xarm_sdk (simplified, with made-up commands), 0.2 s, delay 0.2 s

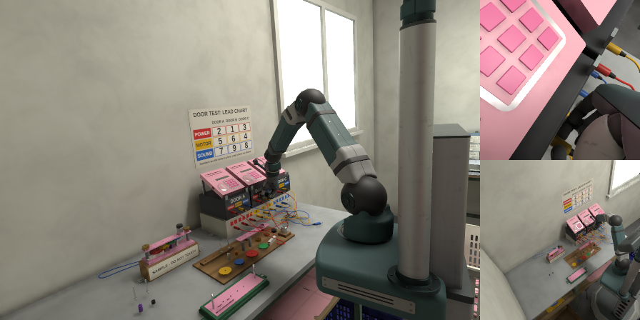R 551 -282 106, 34 47 -82, -12 -84 -53, 2, tips 15 35 105, 18 58 108, 7 45 62. Camera -75 733 527, 58 -79 -18, -81 -57 -10
arm.set_servo_cartesian([551.2, -281.8, 106.4, -147.0, -13.1, -16.5])
arm.set_gripper_position(15)
arm.move_thumb(15.4, 34.7, 105.3)
arm.move_index(18.3, 57.8, 108.1)
arm.move_middle(6.7, 44.8, 62.5)

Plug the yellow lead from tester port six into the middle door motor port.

arm.set_servo_cartesian([552.0, -281.7, 105.2, -146.9, -13.0, -16.4])
arm.set_gripper_position(117)
arm.move_thumb(17.6, 28.4, 106.0)
arm.move_index(17.8, 65.9, 107.1)
arm.move_middle(6.7, 45.4, 70.5)
